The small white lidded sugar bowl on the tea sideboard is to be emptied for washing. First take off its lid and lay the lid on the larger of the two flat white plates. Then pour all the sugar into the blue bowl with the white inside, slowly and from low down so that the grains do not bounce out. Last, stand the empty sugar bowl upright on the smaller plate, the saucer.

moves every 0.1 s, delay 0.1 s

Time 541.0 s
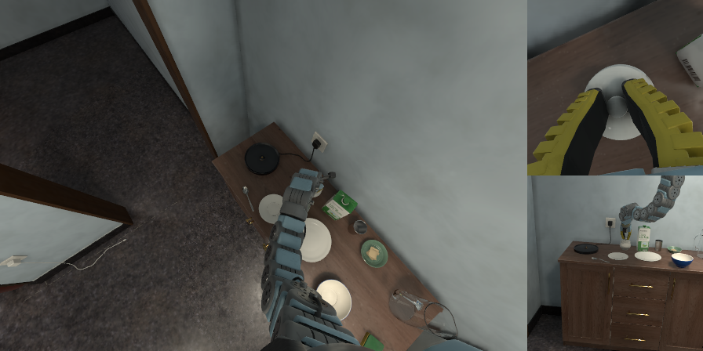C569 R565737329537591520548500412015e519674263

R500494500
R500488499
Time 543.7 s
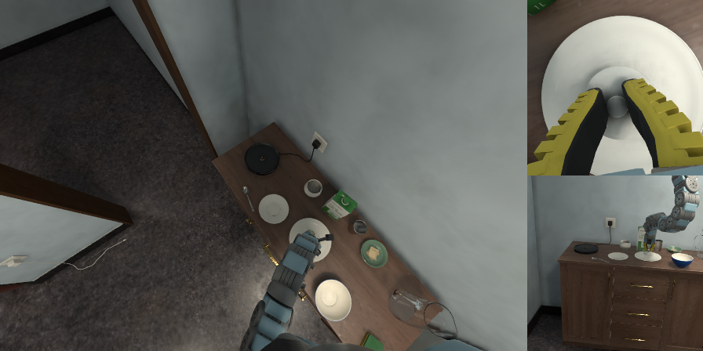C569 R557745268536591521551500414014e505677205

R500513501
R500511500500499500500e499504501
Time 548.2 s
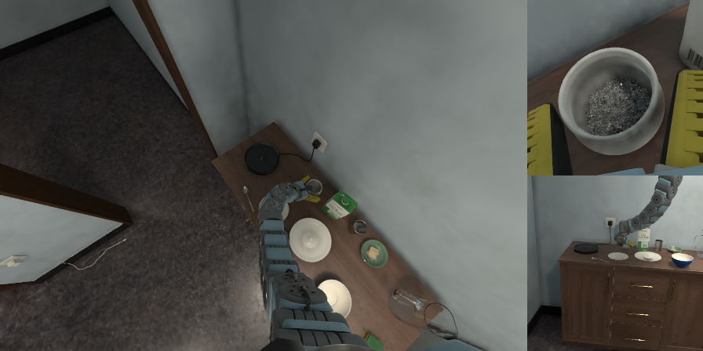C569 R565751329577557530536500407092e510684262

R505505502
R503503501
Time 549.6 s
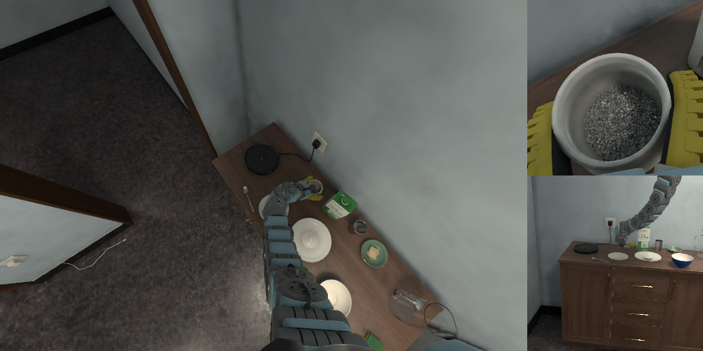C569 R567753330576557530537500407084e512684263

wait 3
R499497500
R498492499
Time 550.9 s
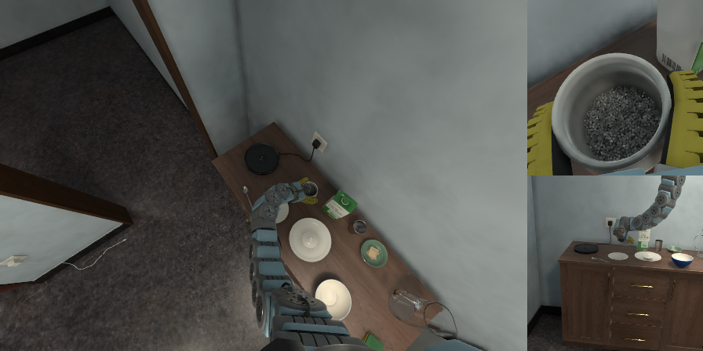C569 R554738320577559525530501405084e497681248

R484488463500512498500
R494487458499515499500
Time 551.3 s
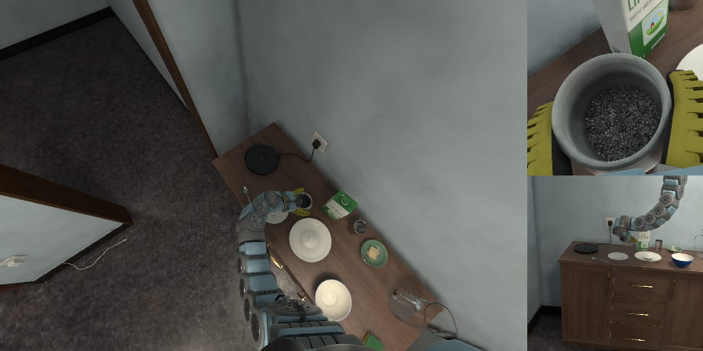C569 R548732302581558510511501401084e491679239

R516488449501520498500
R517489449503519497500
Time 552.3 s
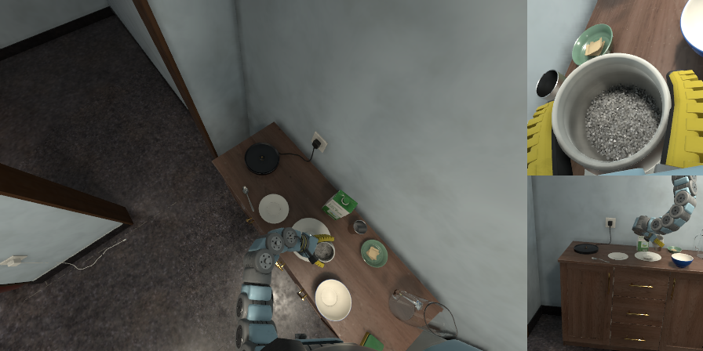C569 R567724248584551479459534415084e494677207

R515496456512512493500e503496471
R515496456512512493500e503496472
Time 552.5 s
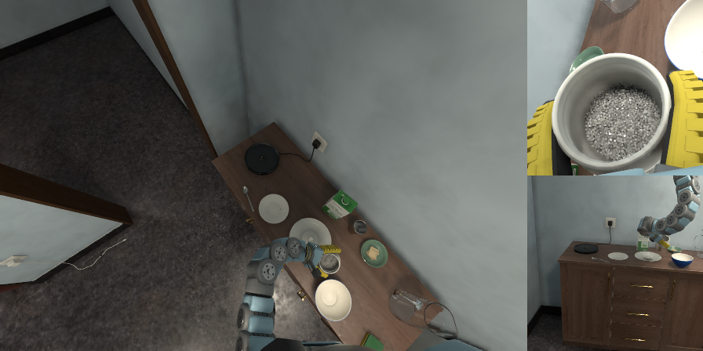C569 R571723238584548476453544423084e495676201

R514496460511510493500e503496475
R512497466509509494500e502497479
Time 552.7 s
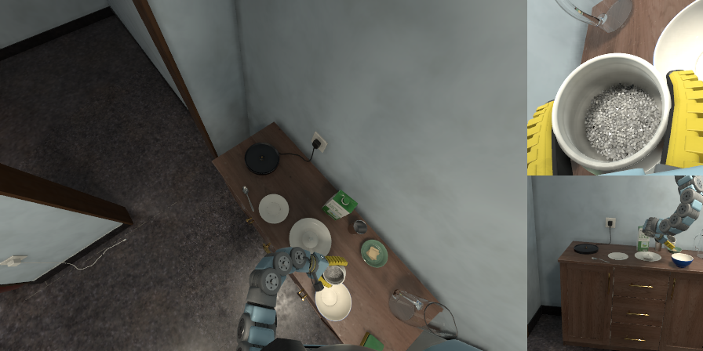C569 R575722226585546473449555434084e496676195

R508497477507506496500e502498486
R505498487504504498500e500498492
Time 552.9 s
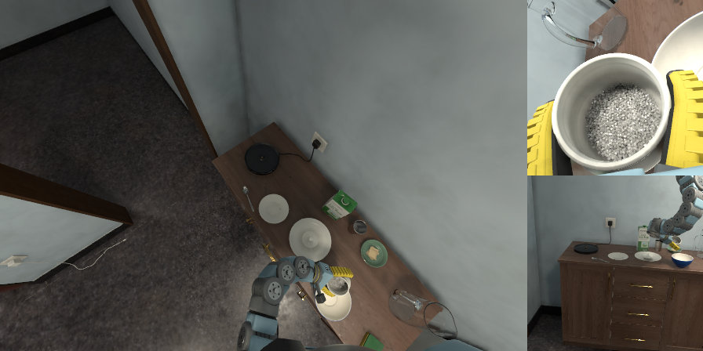C569 R577721221585545471447560440084e496675191

R502499493502502499500
hold
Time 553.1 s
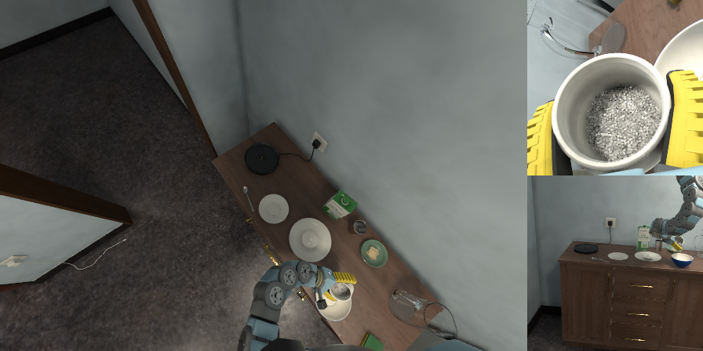C569 R577721219584545470447561442084e496675190

hold
hold
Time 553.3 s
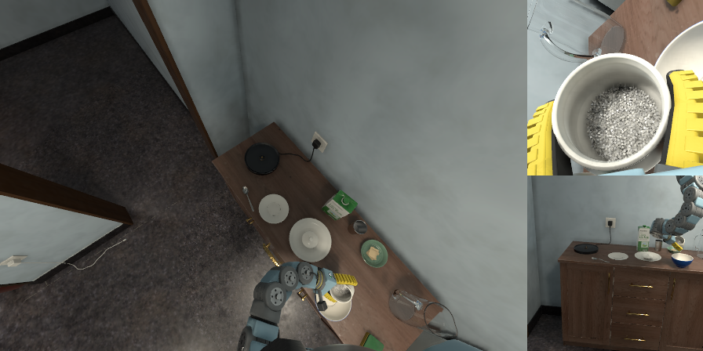C569 R577721219584545470447562442084e496675190

hold
R500500500
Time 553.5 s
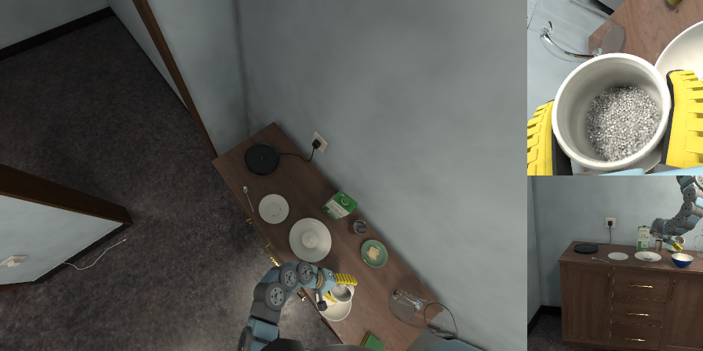C569 R577721219584545470447562442084e496675190

hold
R500500499501501500500
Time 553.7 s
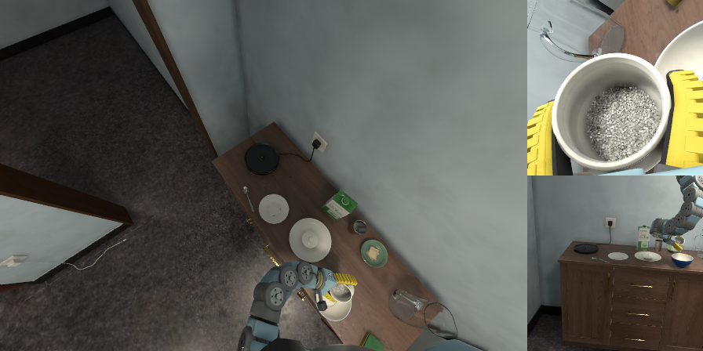C569 R577721219584545470447562442084e496675190

R501500498503503499500
R502500495506506496500
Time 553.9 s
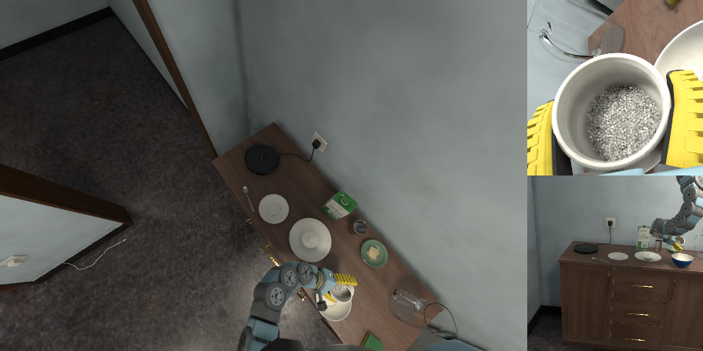C569 R578722218584544469446564446084e496675191

R503501492510509494500
R504502489514512493500
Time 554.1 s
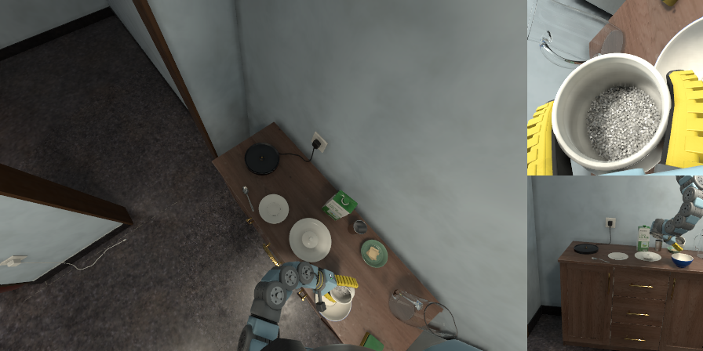C569 R578722217584543467446570453084e496676191

R505502487517515492500
R504502486518517492500
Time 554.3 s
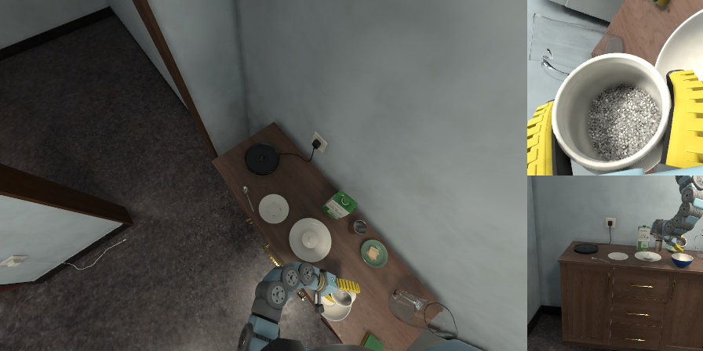C569 R580722214583542463446578469084e497676192

R504503485518517491500
R505503485518516491500
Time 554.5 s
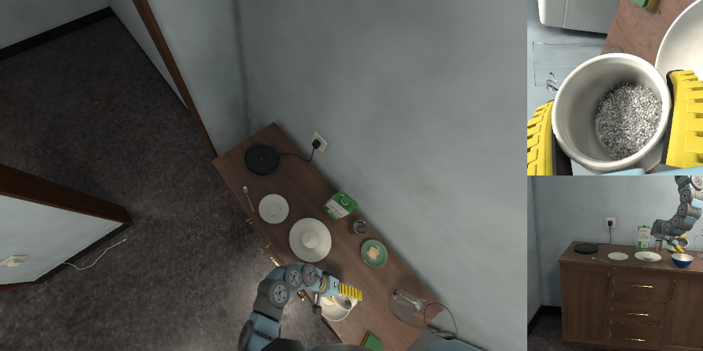C569 R580723210580542458449585487084e497677194

R504503486518516491500e498502508
R503503487518517491500e497502510
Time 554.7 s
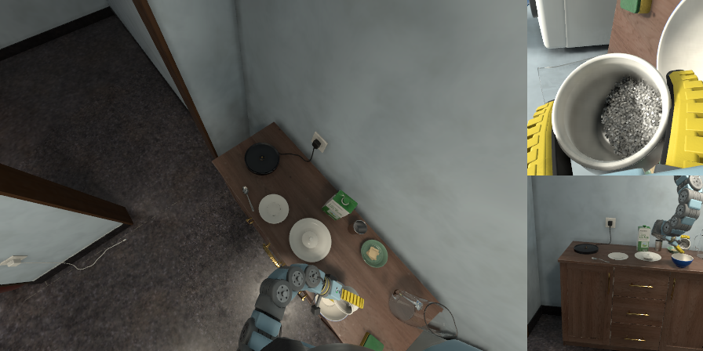C569 R582724207578543454454589506084e497678195

R503503490517516492500e499501510
R503503493516514492500
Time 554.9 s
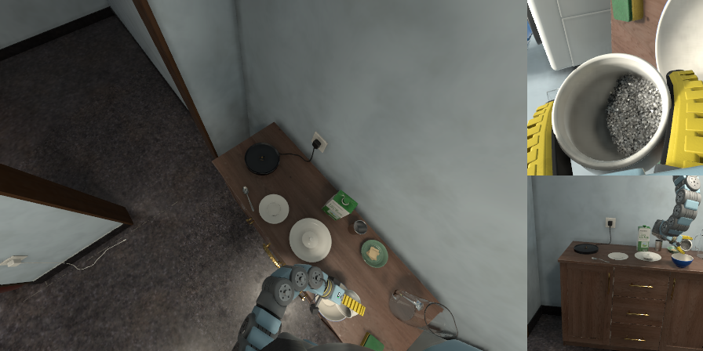C569 R582725204574544450462590523084e496678197

R501503496515513492500
R500503498514513493500
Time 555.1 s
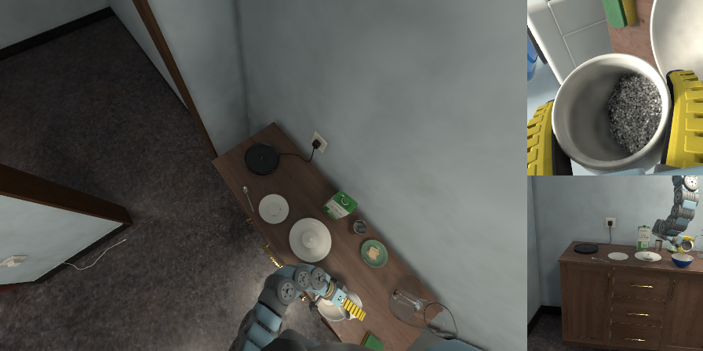C569 R583726203571546447473587540084e497678199

R500503500514513493500
R500503500513512493500
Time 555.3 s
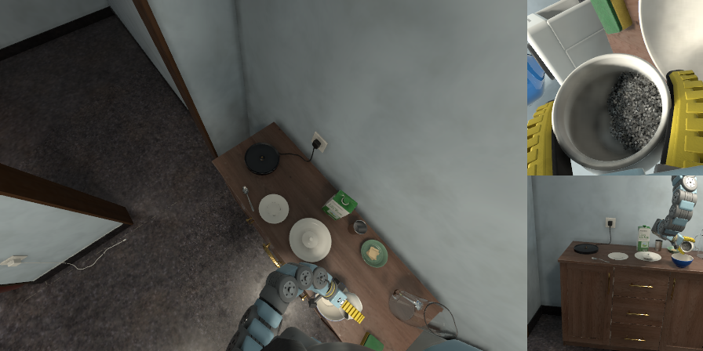C569 R583727203569548446482584552084e497679202

R499503499513512493500
R499503500514512493500
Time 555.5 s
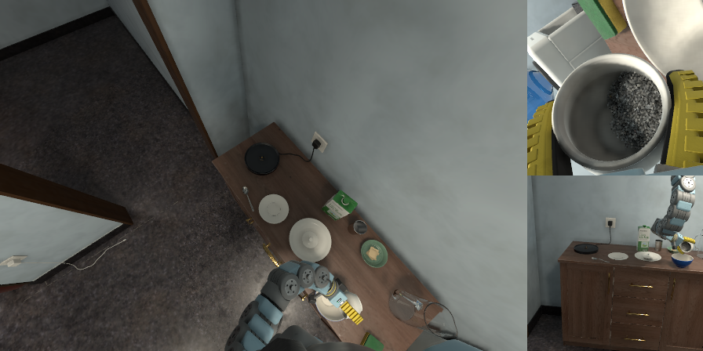C569 R583728203566550444492579561084e497679205

R499503500514512493500
R499503499512511494500e497499513
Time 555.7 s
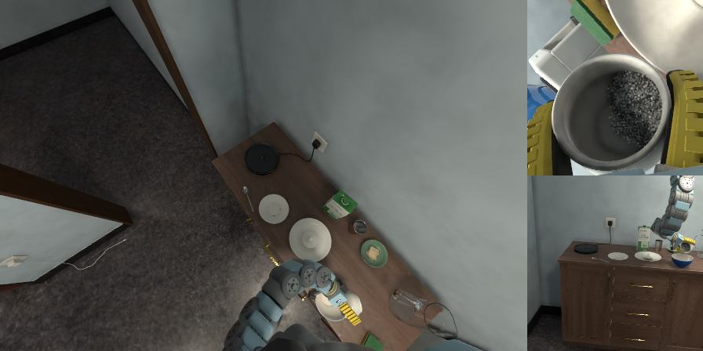C569 R583728203564552444500573568084e497679207

R499503500511510494500
R498502501509507493500
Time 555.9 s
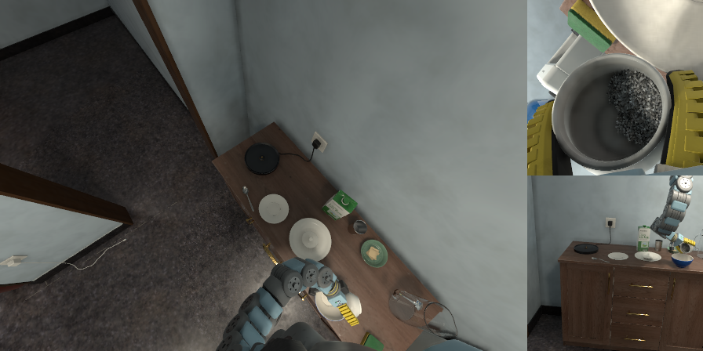C569 R582729203562554443509567573084e496679210

R498500501505503493500
R497500500502500494500
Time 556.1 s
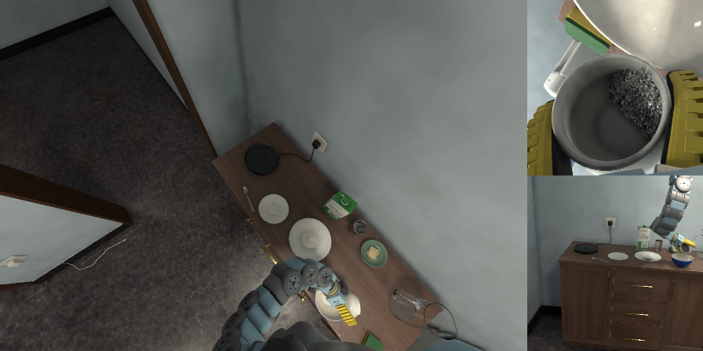C569 R582729203564553444514564576084e495678210

R497500500501499494500
R497500500500498493500
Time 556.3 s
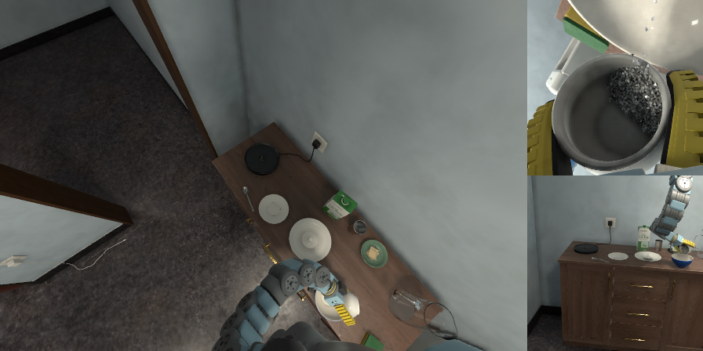C569 R581729203566550445517562576084e493679209

R497499501500498493500
R497499501500498494500
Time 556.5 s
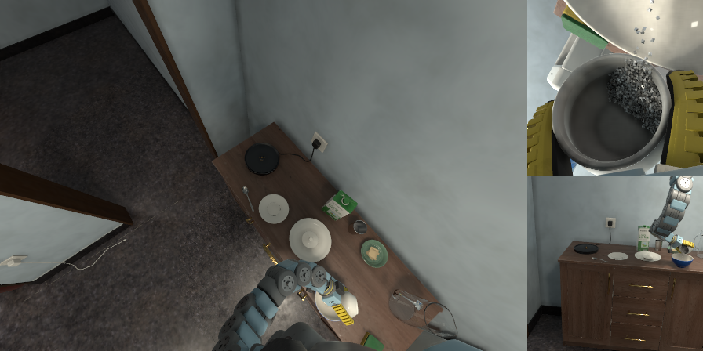C569 R581729204570546446519561577084e492679208

R497499501500498494500
R497499501500498494500
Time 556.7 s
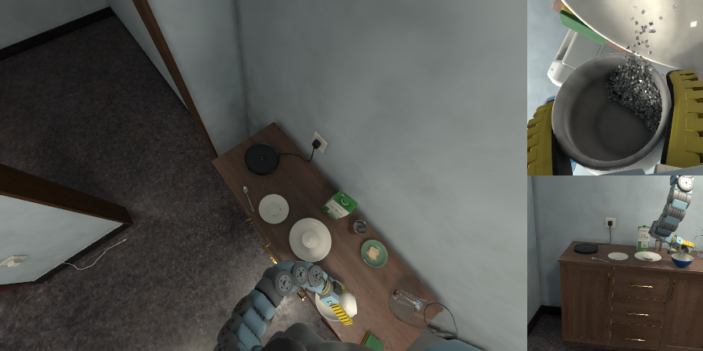C569 R580729204574542447521560577084e491679206

R497500501500497494500
R497500500500497494500
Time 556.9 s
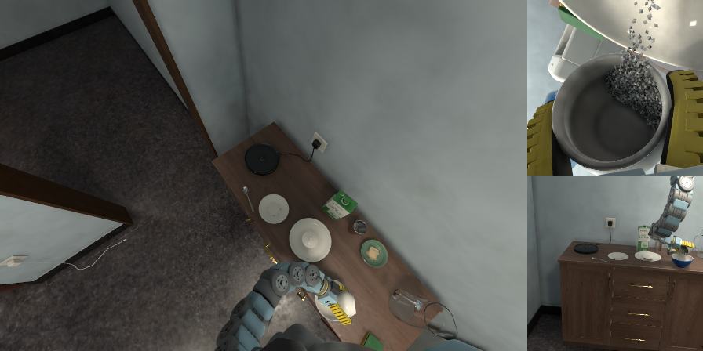C569 R579729204576539448522560577084e490680205

R497500500500497494500
R498499501500497493500
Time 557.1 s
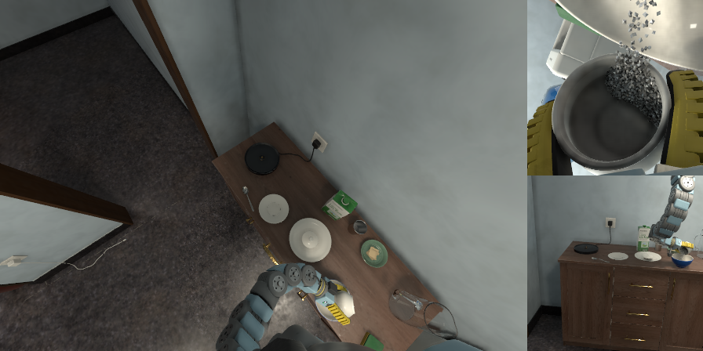C569 R579729204579536450523559578084e489680203

R498500501500497493500
R497500501501497494500
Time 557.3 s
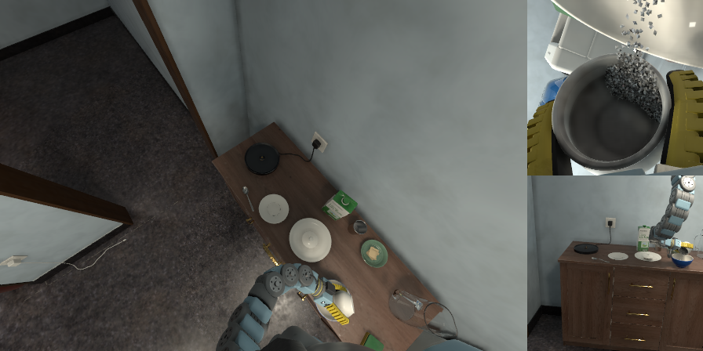C569 R578729204583530453524557579084e489681201

R496500500501497494500
R497500500500497494500
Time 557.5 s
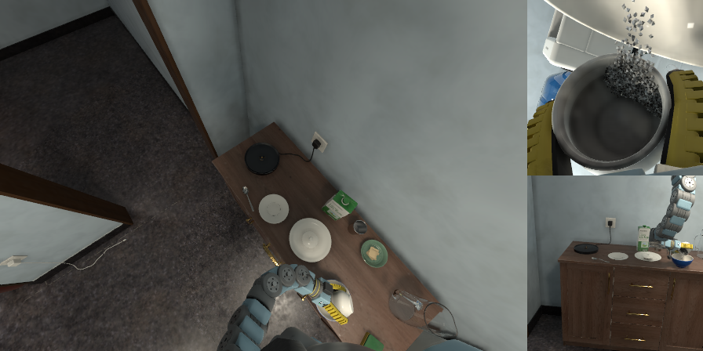C569 R577729204585527454525555579084e488681199

R497500501500497494500
R497501501500497494500
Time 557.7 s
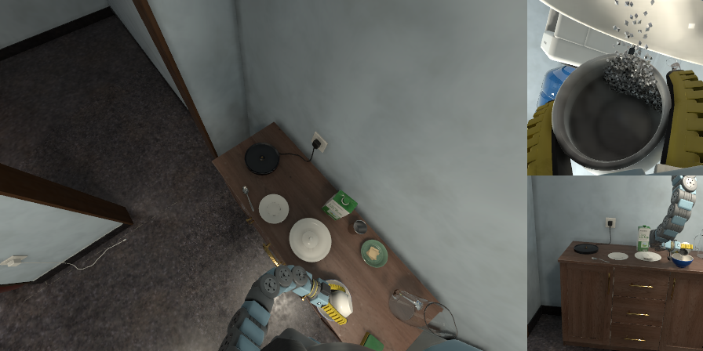C569 R576729205587522457526554580084e488682198

R497501500500497494500
R497499500501497494500
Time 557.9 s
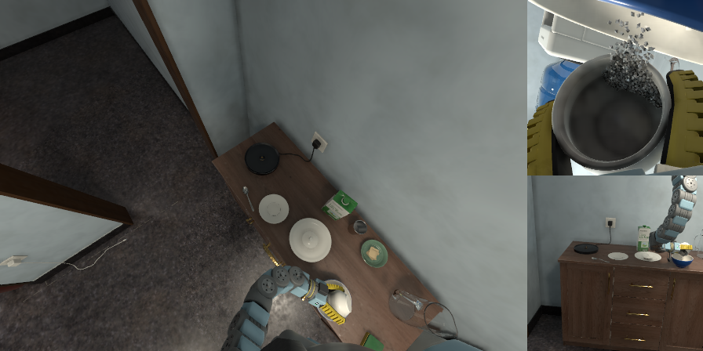C569 R576730205589519459526553581084e489683197

R497500499501497494500
R497501499501497494500
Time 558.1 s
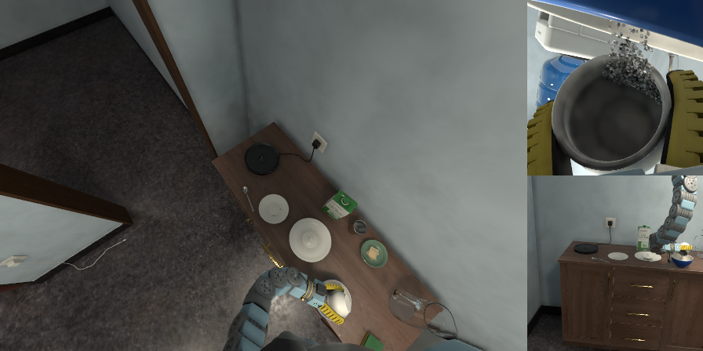C569 R575730204591515461527551582084e489683195

R497501500501496494500
R497500500501496494500
